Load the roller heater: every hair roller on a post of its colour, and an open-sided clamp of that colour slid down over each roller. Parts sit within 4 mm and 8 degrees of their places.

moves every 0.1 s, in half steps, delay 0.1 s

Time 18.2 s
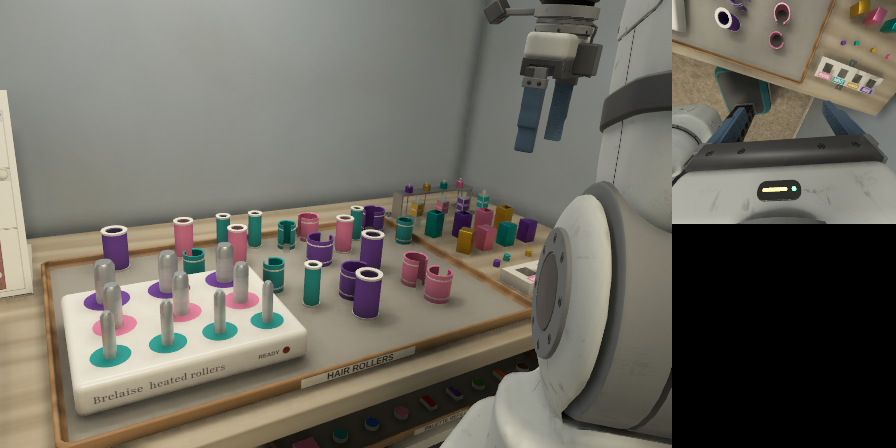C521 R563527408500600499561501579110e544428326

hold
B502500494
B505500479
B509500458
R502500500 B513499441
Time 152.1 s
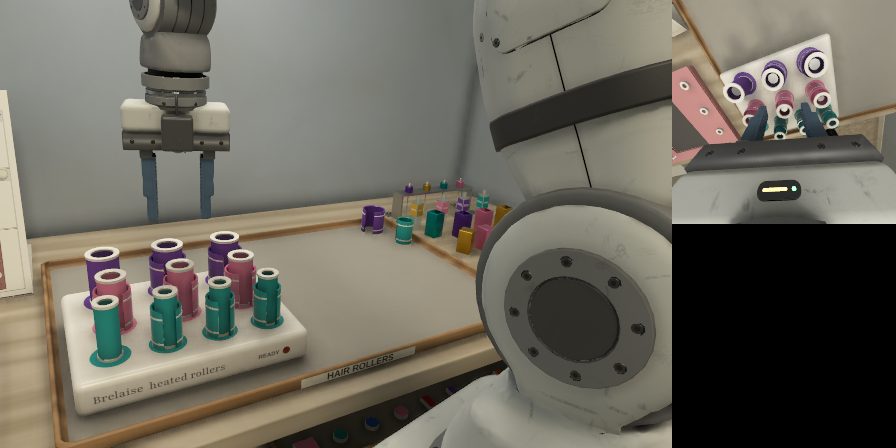C521 R456552392499600500597501523048e506434340

R572520577502548500500
R572520579502552500500
R572518577500554500500
R574518577500556500500
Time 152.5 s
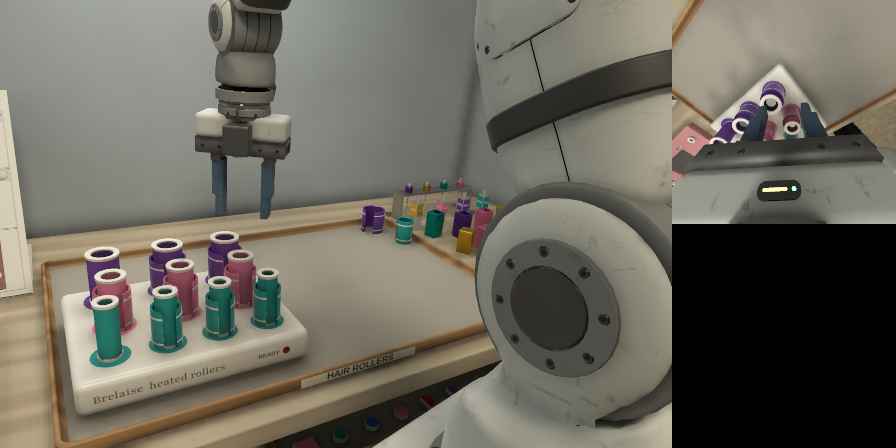C521 R472556409499600500599501487048e510437349

R572518577502556500500
R572518577502558498500
R572520577500558498500
R572520577500556500500
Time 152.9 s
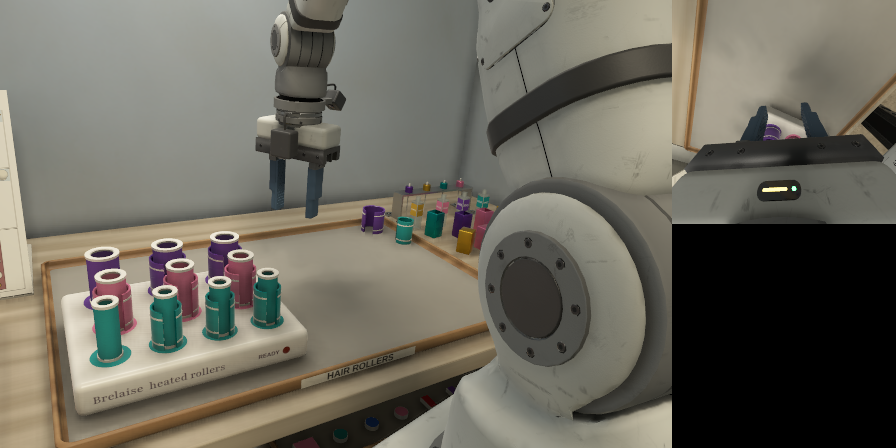C521 R488560426500600500584500447048e514441360

R574518577500556500500
R574516575502554500500
R572518577502552500500
R572518577500550500500
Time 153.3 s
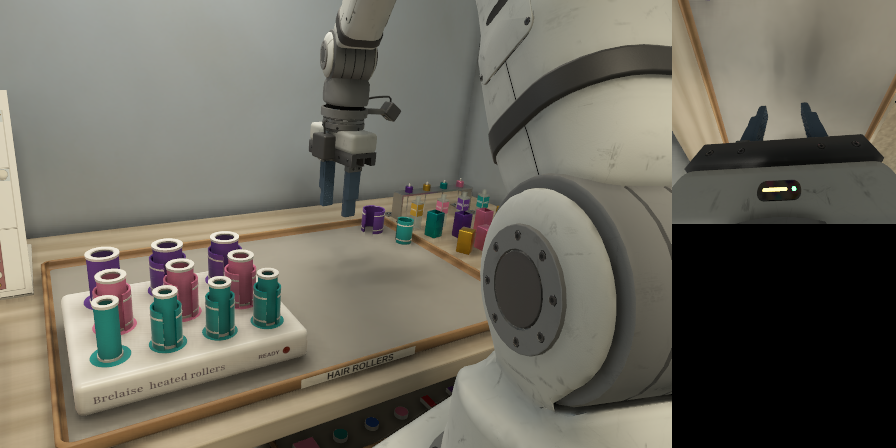C521 R502564441500600499559500419048e520448371

R572518577500548500500
R572518577502546500500
R572518575502542500500
R572522575500536500500
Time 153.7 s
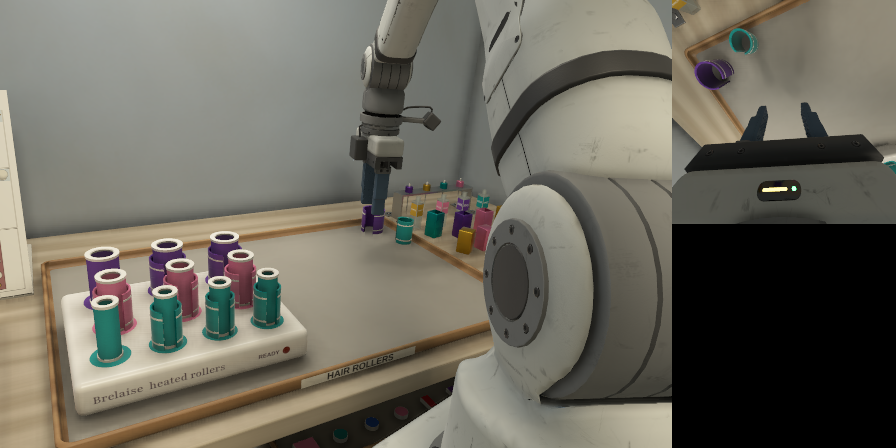C521 R517568458499600499525500403048e527458383

R568524574500532498500
R554524557502522498500
R536522537502514500500
R518512518
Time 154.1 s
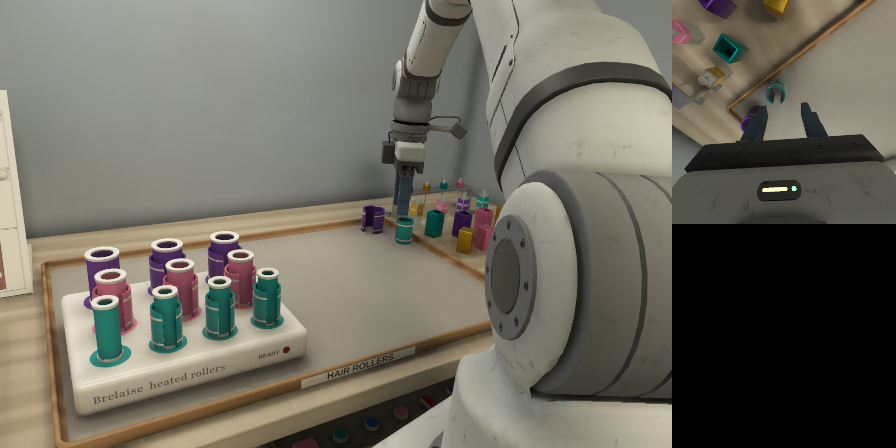C521 R533574475500600499497499400048e534470393

hold
hold
hold
hold
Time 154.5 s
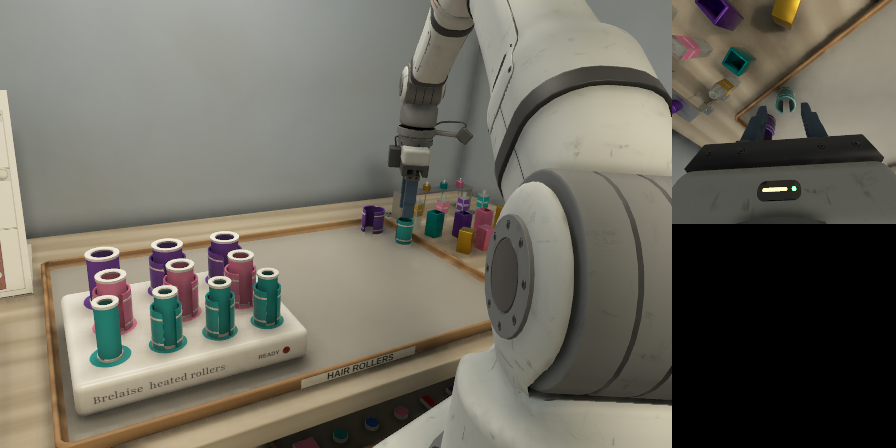C521 R536575477500600500494500400048e535473395

hold
R500520498
R502540496
R502546496
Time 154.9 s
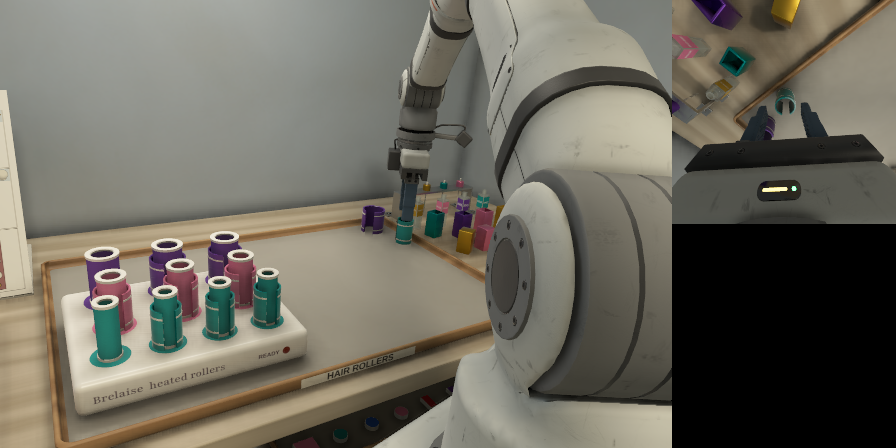C521 R536578477500600500495500400048e535474395

R502538498502500500477
R500524498
R500510500
hold
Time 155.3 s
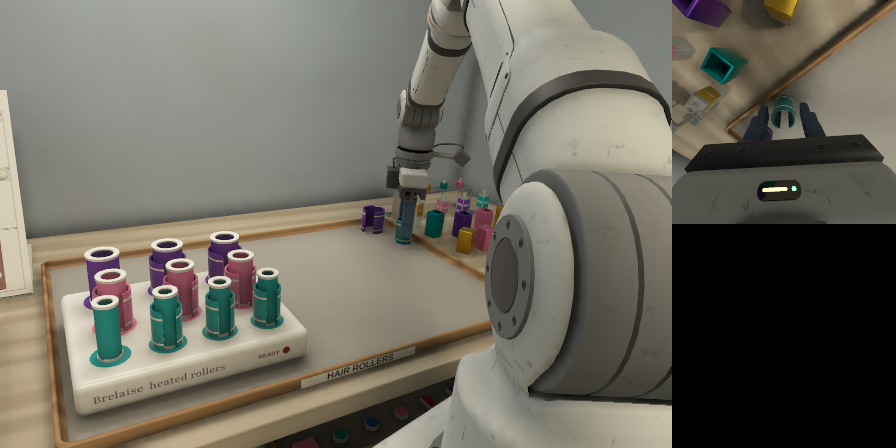C521 R536585476500600501495501400040e535477397

hold
R500498500
R498494498500498500500
R491476489500496500491
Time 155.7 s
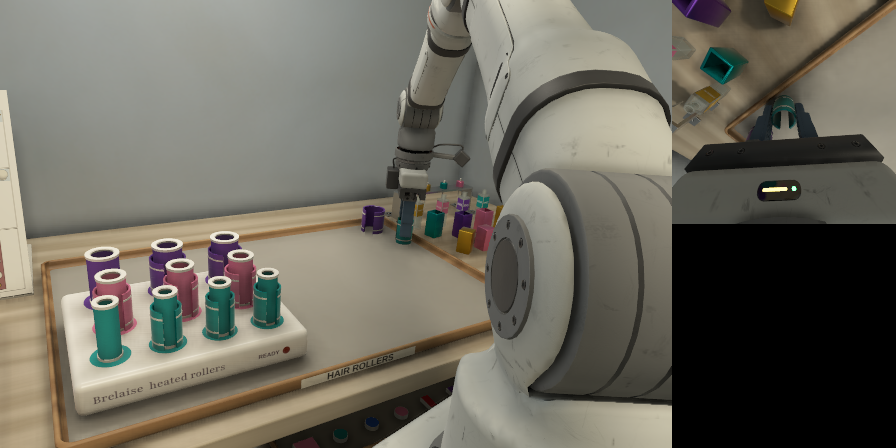C521 R536585476500600501495501400031e535477397

R481458476500494500500
R465452453498486500500
R449456435498476500500
R438464424500470500500
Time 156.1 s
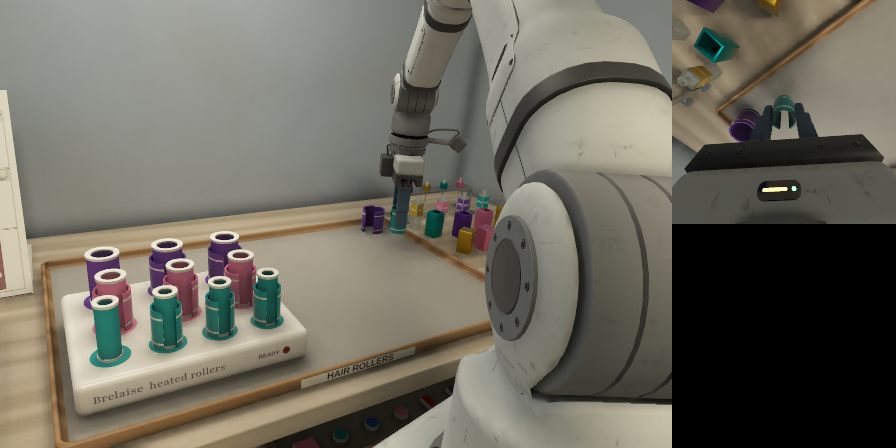C521 R530577469500600500503500400031e533469392

R436470418500466500500
R436474418498462500500
R436476420498458500500
R436476420500456500500
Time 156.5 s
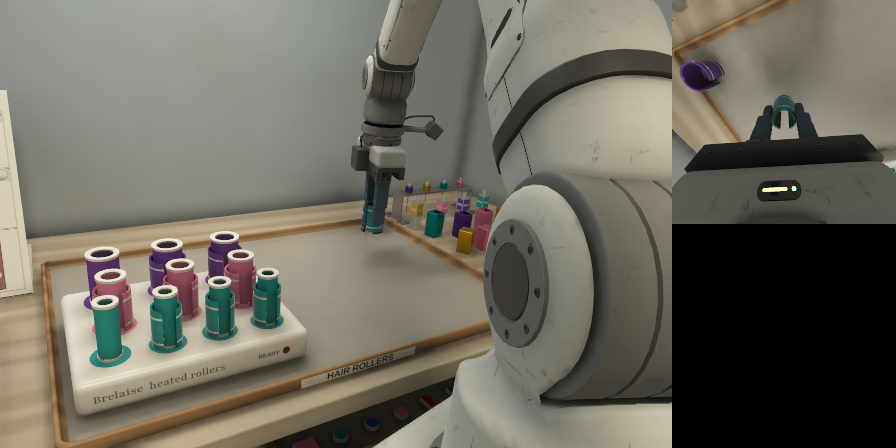C521 R516571452500600500530500405031e527455380

R436476418500454500500
R436476418498452500500
R436476420498450498500
R438474420500448500500
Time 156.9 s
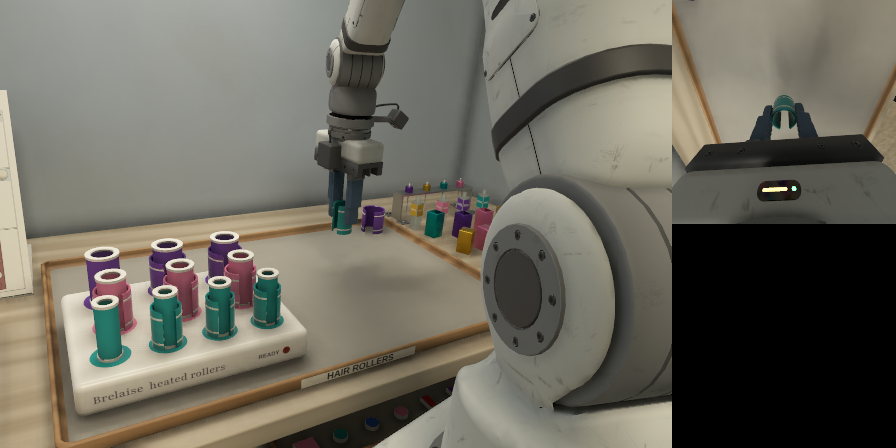C521 R502565434500600500561500421031e520445368

R438474420500448500500
R436476420498448500500
R436476420498448500500
R436476420498448500500
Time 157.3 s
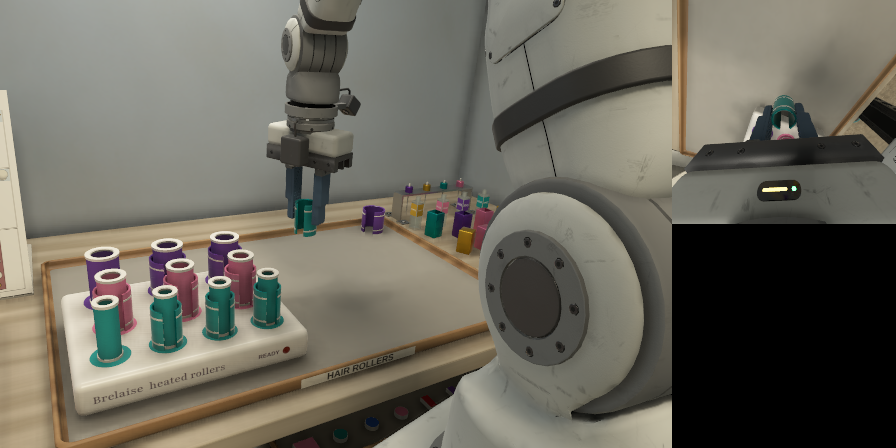C521 R488560417500600501587500451031e516438355

R436474418500448500500
R436476418500450500500
R436476420498450500500
R436476420498452500500
